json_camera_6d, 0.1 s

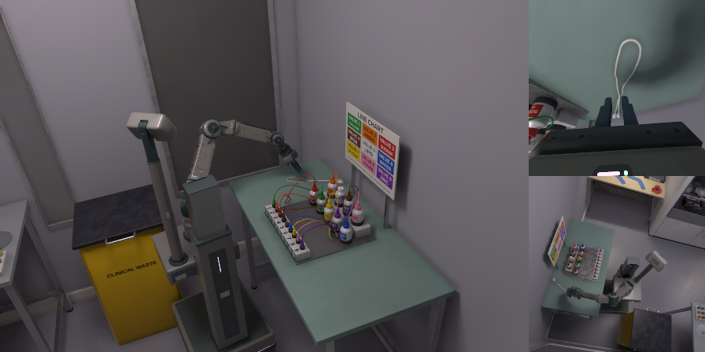R 189 -34 2326, 57 72 39, 7 -52 85, 17. Base. Camera 1295, -9 -85 -53
{"arm": {"position": [0.189, -0.034, 2.326], "rotation": [-0.818, 0.456, 0.352, 0.074, -0.524, 0.849], "gripper": 0.017}, "base": [0.000, 0.000, 0.000]}

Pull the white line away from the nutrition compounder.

{"arm": {"position": [0.189, -0.025, 2.332], "rotation": [-0.820, 0.454, 0.350, 0.069, -0.527, 0.847], "gripper": 0.017}, "base": [0.000, 0.000, 0.000]}
